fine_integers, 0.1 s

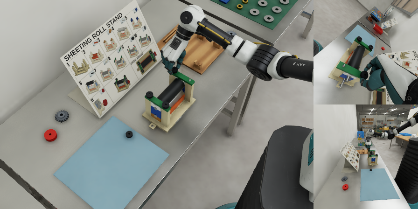R 519 -402 150, 0 0 -100, 44 90 0, 12, tips 15 28 124, 15 68 126, 6 43 74, -10 40 66, -21 39 59. Base. Camera 300 501 1233, 18 -54 -82, -95 -31 0
51908,-40221,14966,-7066,-30572,-5,1227,1529,2817,12406,1487,6757,12568,614,4329,7367,-1035,4020,6605,-2145,3929,5944,0,0,0

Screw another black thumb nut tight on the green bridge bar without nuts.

51917,-40250,14960,-7070,-30574,-4,0,1629,4191,12044,1750,5038,12059,613,4336,7175,-1036,4020,6356,-2095,3929,5744,17,11,-1
